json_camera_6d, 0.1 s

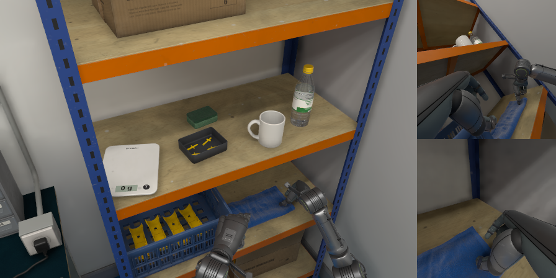R 323 249 1512, -43 49 76, 51 -56 65, 29, tips 18 23 148, 18 88 150, 8 52 88, -12 48 78, -25 47 71. L 120 296 1192, 29 15 95, -27 96 -7, 25, tips 18 -26 148, 18 -86 149, 7 -52 89, -12 -48 79, -25 -46 71. Camera 1682, -2 -79 -62
{"right": {"position": [0.323, 0.249, 1.512], "rotation": [-0.745, -0.667, 0.013, 0.512, -0.559, 0.652], "gripper": 0.029, "thumb": [0.018, 0.023, 0.148], "index": [0.018, 0.088, 0.150], "middle": [0.008, 0.052, 0.088], "ring": [-0.012, 0.048, 0.078], "little": [-0.025, 0.047, 0.071]}, "left": {"position": [0.120, 0.296, 1.192], "rotation": [0.918, 0.232, -0.320, -0.266, 0.962, -0.066], "gripper": 0.025, "thumb": [0.018, -0.026, 0.148], "index": [0.018, -0.086, 0.149], "middle": [0.007, -0.052, 0.089], "ring": [-0.012, -0.048, 0.079], "little": [-0.025, -0.046, 0.071]}}

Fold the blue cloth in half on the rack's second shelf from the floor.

{"right": {"position": [0.323, 0.252, 1.513], "rotation": [-0.745, -0.667, 0.013, 0.512, -0.559, 0.653], "gripper": 0.029, "thumb": [0.018, 0.024, 0.148], "index": [0.018, 0.088, 0.149], "middle": [0.008, 0.052, 0.088], "ring": [-0.012, 0.048, 0.078], "little": [-0.025, 0.047, 0.071]}, "left": {"position": [0.120, 0.296, 1.191], "rotation": [0.919, 0.232, -0.320, -0.266, 0.962, -0.066], "gripper": 0.025, "thumb": [0.018, -0.026, 0.148], "index": [0.018, -0.086, 0.150], "middle": [0.007, -0.052, 0.089], "ring": [-0.012, -0.048, 0.079], "little": [-0.025, -0.046, 0.071]}}
